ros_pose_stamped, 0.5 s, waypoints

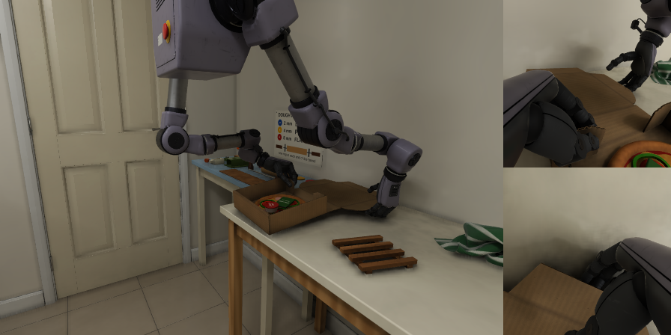R 589 -133 49, 15 85 -50, -9 -50 -86, 60, tips 15 9 124, 24 84 125, 5 84 126, -14 85 122, -36 85 110. L 381 78 84, 0 -70 -72, -97 17 -17, 0, tips 15 -41 124, 21 -54 126, 5 -53 125, -11 -51 121, -28 -49 109. Base. Camera -250 -736 370, 48 85 -22, 87 -49 2
right_pose: {position: {x: 0.5890, y: -0.1332, z: 0.0487}, orientation: {x: -0.864, y: 0.076, z: -0.043, w: 0.496}}
right_gripper: {position: 0.0597}
right_thumb: {thumb_x: 0.0151, thumb_y: 0.0095, thumb_z: 0.1243}
right_index: {index_x: 0.0239, index_y: 0.0840, index_z: 0.1251}
right_middle: {middle_x: 0.0050, middle_y: 0.0842, middle_z: 0.1256}
right_ring: {ring_x: -0.0142, ring_y: 0.0847, ring_z: 0.1219}
right_little: {little_x: -0.0360, little_y: 0.0849, little_z: 0.1098}
left_pose: {position: {x: 0.3814, y: 0.0783, z: 0.0844}, orientation: {x: 0.569, y: -0.731, z: 0.298, w: 0.230}}
left_gripper: {position: 0.0000}
left_thumb: {thumb_x: 0.0149, thumb_y: -0.0415, thumb_z: 0.1235}
left_index: {index_x: 0.0210, index_y: -0.0536, index_z: 0.1256}
left_middle: {middle_x: 0.0050, middle_y: -0.0525, middle_z: 0.1246}
left_ring: {ring_x: -0.0111, ring_y: -0.0508, ring_z: 0.1211}
left_little: {little_x: -0.0285, little_y: -0.0490, little_z: 0.1090}
base: {forward: 0.0000, left: 0.0000, turn_left: 0.000}

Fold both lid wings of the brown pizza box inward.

right_pose: {position: {x: 0.5879, y: -0.1172, z: 0.0619}, orientation: {x: -0.827, y: 0.082, z: -0.058, w: 0.553}}
right_gripper: {position: 0.0594}
right_thumb: {thumb_x: 0.0152, thumb_y: 0.0094, thumb_z: 0.1243}
right_index: {index_x: 0.0235, index_y: 0.0842, index_z: 0.1251}
right_middle: {middle_x: 0.0050, middle_y: 0.0849, middle_z: 0.1257}
right_ring: {ring_x: -0.0145, ring_y: 0.0844, ring_z: 0.1215}
right_little: {little_x: -0.0361, little_y: 0.0846, little_z: 0.1087}
left_pose: {position: {x: 0.3823, y: 0.0783, z: 0.0818}, orientation: {x: 0.572, y: -0.728, z: 0.294, w: 0.237}}
left_gripper: {position: 0.0004}
left_thumb: {thumb_x: 0.0219, thumb_y: -0.0795, thumb_z: 0.1005}
left_index: {index_x: 0.0190, index_y: -0.0292, index_z: 0.1124}
left_middle: {middle_x: 0.0050, middle_y: -0.0422, middle_z: 0.1190}
left_ring: {ring_x: -0.0103, ring_y: -0.0461, ring_z: 0.1190}
left_little: {little_x: -0.0293, little_y: -0.0480, little_z: 0.1084}
base: {forward: 0.0001, left: 0.0000, turn_left: 0.000}
